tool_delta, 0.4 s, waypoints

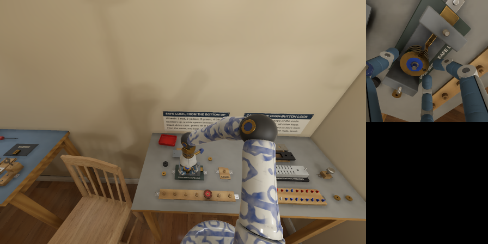R 27 751 470, 0 100 0, 7 0 -100, 49, tips 0 -58 147, 17 10 146, -17 10 146. Base. Camera 805, 0 64 77, 100 0 0

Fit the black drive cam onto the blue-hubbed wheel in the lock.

R500500480500500500503t500514500i508504500m493504500 B500500500
